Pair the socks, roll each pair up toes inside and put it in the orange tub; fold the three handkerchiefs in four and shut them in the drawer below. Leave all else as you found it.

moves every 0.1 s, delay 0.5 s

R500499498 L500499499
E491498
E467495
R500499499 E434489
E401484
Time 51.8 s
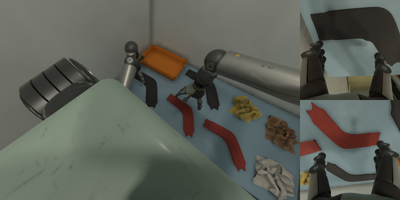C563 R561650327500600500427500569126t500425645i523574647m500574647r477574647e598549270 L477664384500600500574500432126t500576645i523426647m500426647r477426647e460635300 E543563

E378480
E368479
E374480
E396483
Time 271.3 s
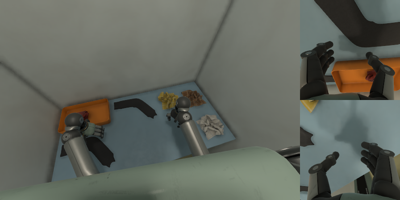C555 R546684334499600500590501456057t500462645i523537647m500537647r477537647e566640248 L410685312500600503400500491085t500552645i523450647m500450647r477449647e455639236 E491554

L506508482499517500500e502499482
L506511482500517500500e502499480
L506513483500516500500e502498482
L505512485500514500500e501498484
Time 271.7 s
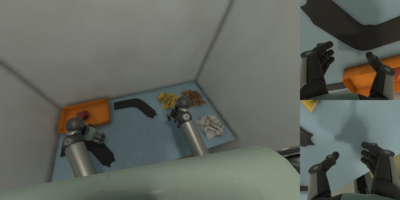C555 R546684334499600500590501456057t500462645i523537647m500537647r477537647e566640248 L412687305500600501402500519085t500552645i523450647m500450647r477449647e457639231 E491554

L504509488500510500500e500498487
L502506492500507500500e499499491
L501503496e499500495
L501501498e500500499
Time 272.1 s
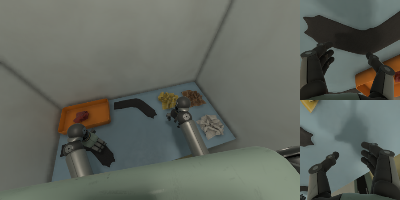C555 R546684334499600500590501456057t500462645i523537647m500537647r477537647e566640248 L414691299500600500409500541085t500552645i523450647m500450647r477449647e458639222 E491554

hold
hold
L500503499
L500507499
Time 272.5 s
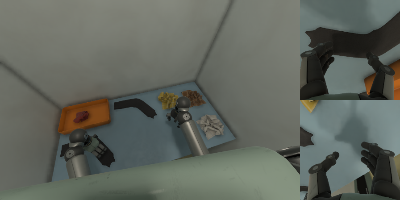C555 R546684334499600500590501456057t500462645i523537647m500537647r477537647e566640248 L415696294500600500417500556085t500552645i523450647m500450647r477449647e458638216 E491554

L500508499
L500508499
L500508499
L500508499
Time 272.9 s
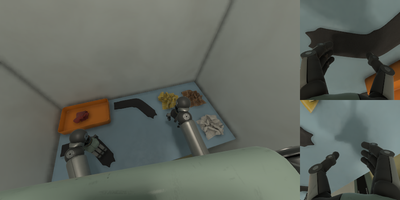C555 R546684334499600500590501456057t500462645i523537647m500537647r477537647e566640248 L416696294500600500417500556085t500552645i523450647m500450647r477449647e458638216 E491554

L501508500
L501507499
L500504499
hold
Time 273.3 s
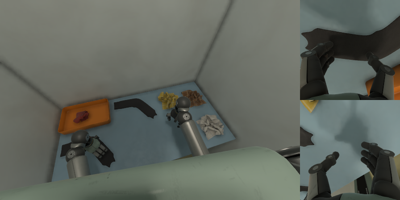C555 R546684334499600500590501456057t500462645i523537647m500537647r477537647e566640248 L416700294500600500417500556085t500552645i523450647m500450647r477449647e456638215 E491554

hold
hold
hold
L500500499
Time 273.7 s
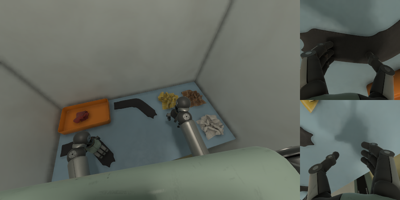C555 R546684334499600500590501456057t500462645i523537647m500537647r477537647e566640248 L416703294500600500417500556085t500552645i523450647m500450647r477449647e454638214 E491554

L500501499
L500501499
L500501499
L500502499
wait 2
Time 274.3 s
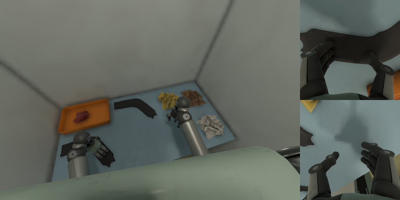C555 R546684334499600500590501456057t500462645i523537647m500537647r477537647e566640248 L416704294500600500417500556085t500552645i523450647m500450647r477449647e453638214 E491554

L502502500500501500500i500499500
L505501501
L510501502
L514501504501500501500
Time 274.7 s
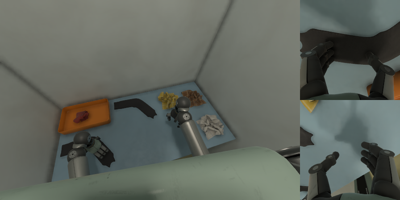C555 R546684334499600500590501456057t500462645i523537647m500537647r477537647e566640248 L416704294500600500417500556085t500552645i523450647m500449647r477449647e453638214 E491554

L519501506t500501500
L524501508r500499500
L527501509
L530501510m500499500
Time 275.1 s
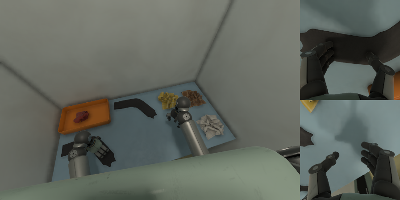C555 R546684334499600500590501456057t500462645i523537647m500537647r477537647e566640248 L417704295500600500418500557085t500552645i523449647m500449647r477449647e453638214 E491554

L532501511r500499500
L532501511r500499500
L531500510r500500499
L532500510
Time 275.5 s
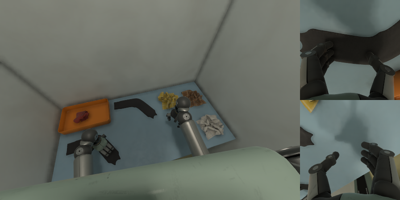C555 R546684334499600500590501456057t500462645i523537647m500537647r477537647e566640248 L426704298500600500418500557085t500553645i523449647m500449647r477449647e451638213 E491554

L531501510
L531501511
L531500511i500499499
L531500510r500500501
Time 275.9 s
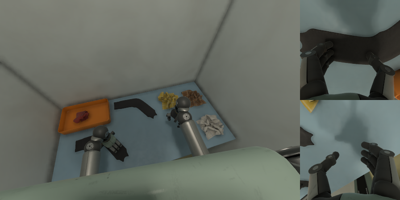C555 R546684334499600500590501456057t500462645i523537647m500537647r477537647e566640248 L439704303500600500418500557086t500553645i523449647m500449647r477449647e447639214 E491554

L531501510
L531501511
L531500511i500500501
L531500510
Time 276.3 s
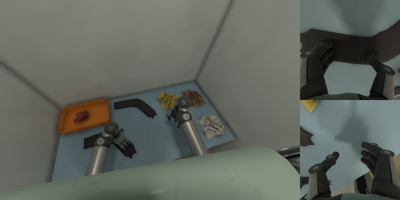C555 R546684334499600500590501456057t500462645i523537647m500537647r477537647e566640248 L452704307499600500418500557086t500553645i523449647m500449647r477449646e444639218 E491554

L532501510
L532500511
L531500511
L531500510
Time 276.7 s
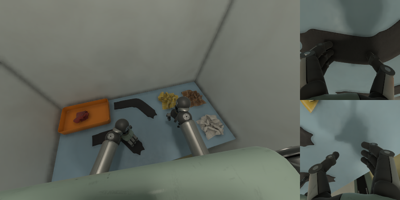C555 R546684334499600500590501456057t500462645i523537647m500537647r477537647e566640248 L465704312499600500418500557086t500553645i523449646m500449647r477449647e443640225 E491554

L529500509i500501500
L528501509m500500499
L525500508
L521500507
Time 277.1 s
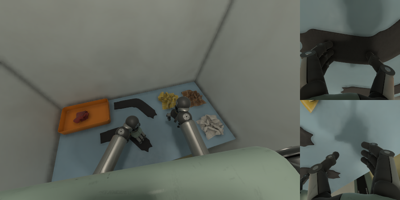C555 R546684334499600500590501456057t500462645i523537647m500537647r477537647e566640248 L479704317499600500418500557086t500553645i523449647m500449647r477449647e445640233 E491554

L515500505
L510500503m500500501
L506500502
Li500499500r500499500
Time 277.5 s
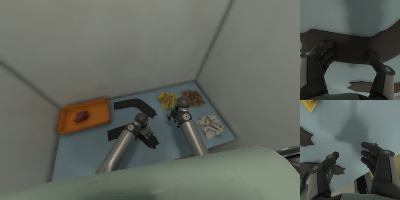C555 R546684334499600500590501456057t500462645i523537647m500537647r477537647e566640248 L491704321499600500418499557086t500553645i523449647m500449646r477449647e449639241 E491554

hold
L500501499
hold
hold
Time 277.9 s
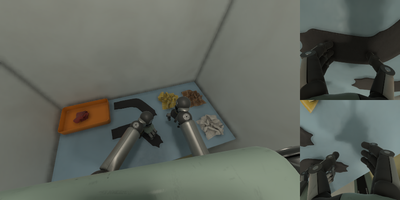C555 R546684334499600500590501456057t500462645i523537647m500537647r477537647e566640248 L497704323499600500418499557086t500553645i523450647m500449646r477449647e452638246 E491554

hold
R499499500 L497491501500498500500t500497500i500503500m500503500r500503500
R499499501 L493482503500497500500t500495500i500502500m500502500r500502500
R498499503 L490474507501495500500t500491500i500505500m500504500r500505500
R495498504500501499500 L486470510501493499500t500492500m500504500
R492498507500502499500 L481474514500490499500t500501500m500503500
R489498510500502500500 L477481518499487500500t500499500i500504500m500505500r500505500
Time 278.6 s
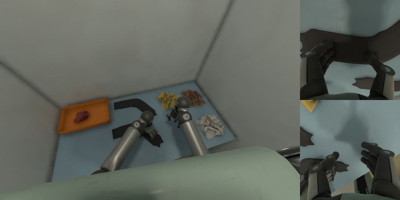C555 R546684334499600500590501456057t500462645i523537647m500537647r477537647e566640248 L498704324500600500417500556086t500553645i523449647m500449647r477449647e452638247 E491554

R484497513500502500500 L473484523500485501500t500497500i500505500m500507500r500507500
R479497516500503500500 L470486526500485501500t500492500i500505500m500505500r500505500
R475498518500503500500 L466488528500485500500t500492500i500505500m500505500r500505500
R472497519501503500500 L465490530500485500500t500496500i500505500m500505500r500505500
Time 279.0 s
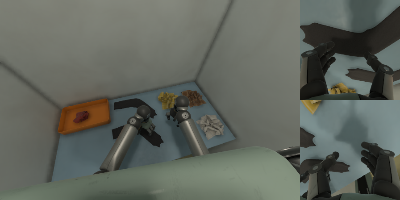C555 R545683336500600500589500455057t500462645i523537647m500537647r477537647e566640250 L493692328501600501413500549075t500546645i523453647m500453647r477453647e453638246 E491554

R472497520501503500500 L465491530500485500500t500501500i500501500m500501500r500501500
R471497520 L465492530501485500500t500496499i500502500m500502500r500502500
R470497520500502501500 L467494529501486500500t500499500
R468497520500503501500 L467495528500488501500t500498500
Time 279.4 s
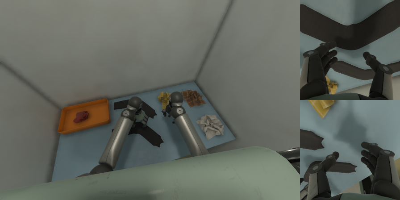C555 R537683342500600500588500452057t500462645i523537647m500537647r477537647e564639257 L481686338500600500404500528066t500543645i523458647m500459647r477459647e453637251 E491554

R467497521500504500500 L467495528500490501500t500494500i500504500m500504500r500504500
R466497521501503500500 L468495528500490500500t500499500i500501500m500501500r500501500
R467497520501503500500 L471497525501491500500i500501500m500501500
R470498517 L474497522501493500500
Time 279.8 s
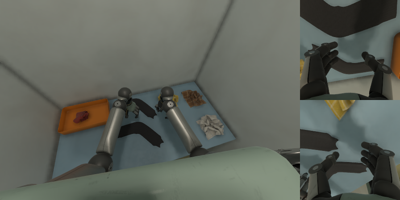C555 R527682350501600500586500449057t500462645i523537647m500537647r477537647e559638268 L467683350501600500400501508061t500540645i523461647m500462647r477462647e451634261 E491554

R477498512500502501500 L481498515500495500500
R485498508 L488498510500496500500
R493498504 L494499504
R498499500501500500500 L499498501
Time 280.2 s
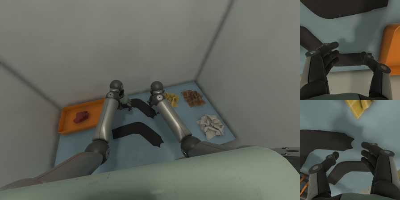C555 R511681361500600500583500444057t500462645i523537647m500537647r477537647e550633279 L452681365501600500401501489055t500537645i523463647m500464647r477464647e447628272 E491554

R501499499 L501499499501500501500
hold
hold
hold
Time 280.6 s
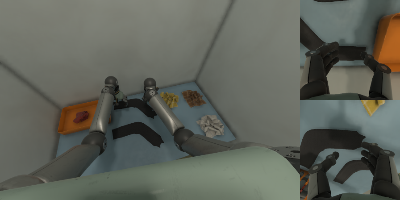C555 R502681366500600500582500442057t500462645i523537647m500537647r477537647e542628286 L444681371501600500402501482056t500538645i523463647m500464647r477464647e444623280 E491554

R500504499e499504502 L500504499e500503502
R501512499e499512502 L500512498e500512502
R501520499e498518501 L501520498e500518502
R500523499e498520501 L500523499e500518503
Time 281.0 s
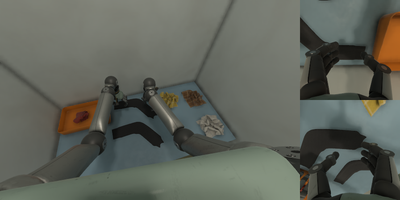C555 R501681366500600500582500442057t500462645i523537647m500537647r477537647e542628287 L444681371500600500402500482056t500538645i523463647m500464647r477463647e444623280 E491554

R500524499e498519501 L500523500e500518503
R501520499e498519502 L501520499e500518503
R501514498e500519503 L501514498e500518503
R500505499e500512503 Le500511503
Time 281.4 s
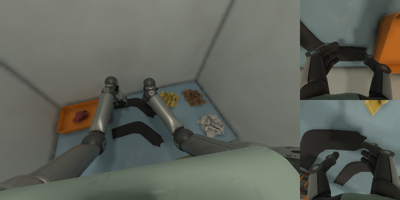C555 R502681367500600500582500442057t500462645i523537647m500537647r477537647e542627287 L444681371500600500402500482056t500538645i523463647m500464647r477463647e444622280 E491554

R500500499 L500500499
hold
hold
hold
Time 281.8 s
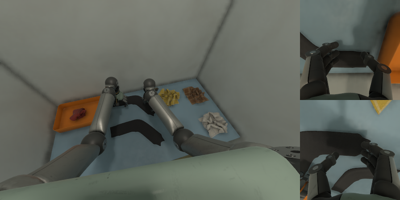C555 R502683366500600500582500442057t500462645i523537647m500537647r477537647e541628286 L444682371500600500402500482056t500538645i523463647m500464647r477463647e444623280 E491554

R500500500500501500500 L499499504
R499500501500502500500 L497500509500499500500
R497501503500503500500 L495501513
R497502504500504500500 L494501516500498499500
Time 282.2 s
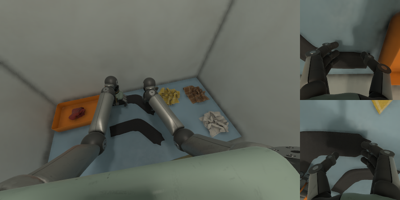C555 R501681366500600500582500442057t500462645i523537647m500537647r477537647e542628286 L444680371500600500402500482056t500538645i523463647m500464647r477463647e444623280 E491554

R497503503500504500500 L494502517
R497505502500504500500 L494504516500498500500
R497507502500505500500 L495505513500498500500
R498508502500505500500 L496506510
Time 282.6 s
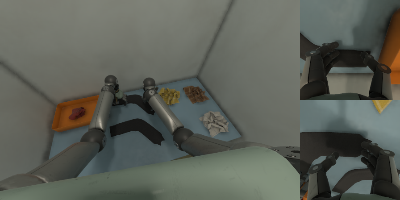C555 R501681367500600500580500441057t500462645i523537647m500537647r477537647e541628287 L443681374500600500402500481056t500538645i523463647m500464647r477463647e443622282 E491554

R499509502500503500500 L497508507501499500500
R499509501500502500500 L498509505
R499508500 L499508502
R500507500 L500506500
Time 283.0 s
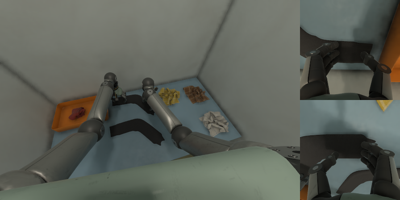C555 R500683369500600500577500436057t500462645i523537647m500537647r477537647e539627288 L440682381501600500402501478056t500538645i523463647m500464647r477463647e442614290 E491554

hold
R500500499
hold
L500499497
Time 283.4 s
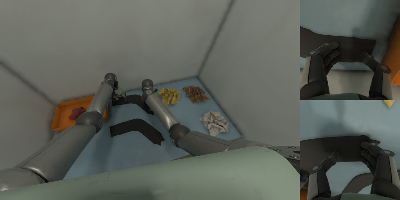C555 R499688370500600499573499432057t500462645i523537647m500537647r477537647e537625289 L438687386501600500403501477056t500538645i523463647m500464647r477463647e441608296 E491554

hold
R501500499 L500500498
R501501499 L501501498
R501502499 L501501498
R500502499 L501502498
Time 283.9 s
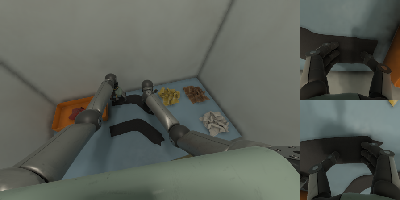C555 R498689370500600500573499432057t500462645i523537647m500537647r477537647e536625289 L438688386501600500403501477056t500538645i523463647m500464647r477463647e441606298 E491554

R500502499
R501503499
L500501497m500499500
R501502499m500499500
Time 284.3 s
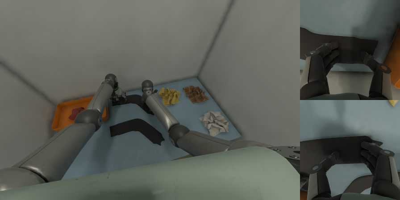C555 R499690370500600500573499432057t500462645i523537647m500537647r477537647e536625289 L438689386501600500403501477056t500538645i523463647m500464647r477463647e441606298 E491554

hold
hold
Lt500501500
Li500501500
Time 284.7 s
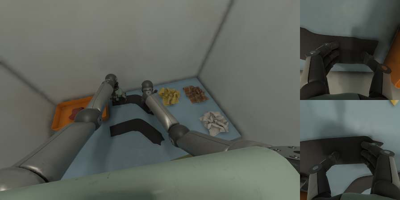C555 R498690370500600500573499432057t500462645i523537647m500537647r477537647e536625290 L438689386501600501403501477056t500538645i523463647m500464647r477464647e440605299 E491554

hold
Rr500499500 Lm500499500
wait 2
R501502499500500500500
L500502498
hold
R500501500t500501500i500499500 L501502497t500499500m500501500r500501500
Rt500506499i500497500m500497500r500497500 L502501497t500494500i500503500m500503500r500503500
R499502501t500511498i500494499m500495499r500495499 L502501498t500489498i500505499m500505499r500505499
